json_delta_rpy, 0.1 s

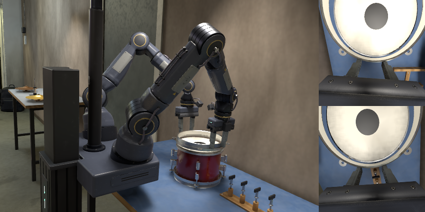R 421 -248 199, 1 8 -100, 99 -11 0, 52. L 446 -19 198, -2 -7 -100, -99 10 1, 53. Base. Camera -455 -999 575, 58 79 -19, 81 -59 6

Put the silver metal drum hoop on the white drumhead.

{}
